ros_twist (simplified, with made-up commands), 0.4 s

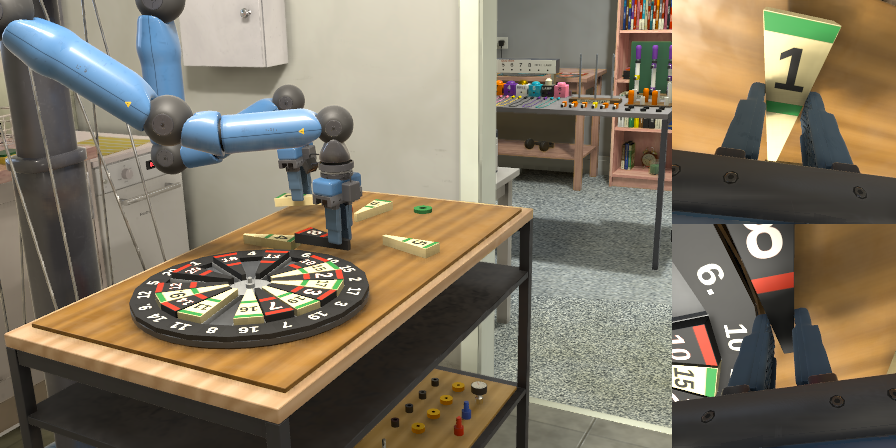R 611 86 67, 0 1 -100, 18 98 1, 19. L 357 335 68, 7 3 -100, -9 100 2, 32. Base. Camera 1438 -1265 569, -50 81 -29, 86 51 -5

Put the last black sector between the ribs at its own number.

right_twist: {linear: {x: -0.010, y: -0.141, z: 0.041}, angular: {x: -0.01, y: 0.00, z: 0.63}}
right_gripper: {position: 0.014}
left_twist: {linear: {x: 0.105, y: -0.134, z: 0.054}, angular: {x: 0.02, y: -0.17, z: -0.14}}
left_gripper: {position: 0.026}
cmd_vel: {linear: {x: 0.000, y: 0.000}, angular: {z: 0.000}}
